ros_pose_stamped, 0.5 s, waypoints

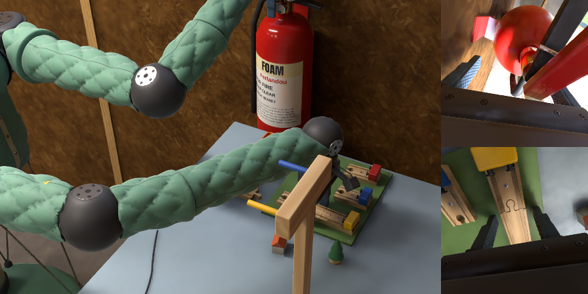R 939 95 21, 0 0 -100, -23 -97 0, 60. L 732 496 309, 0 0 -100, 0 -100 0, 110. Camera 1148 -987 1109, -29 72 -63, 94 34 -4
right_pose: {position: {x: 0.9394, y: 0.0954, z: 0.0211}, orientation: {x: 0.993, y: -0.115, z: 0.000, w: 0.001}}
right_gripper: {position: 0.0600}
left_pose: {position: {x: 0.7319, y: 0.4964, z: 0.3087}, orientation: {x: 1.000, y: 0.000, z: -0.001, w: 0.000}}
left_gripper: {position: 0.1100}

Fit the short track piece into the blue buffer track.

right_pose: {position: {x: 0.9368, y: 0.0948, z: 0.0434}, orientation: {x: 0.993, y: -0.115, z: 0.000, w: 0.001}}
left_pose: {position: {x: 0.7321, y: 0.4963, z: 0.3086}, orientation: {x: 1.000, y: 0.000, z: 0.000, w: 0.000}}
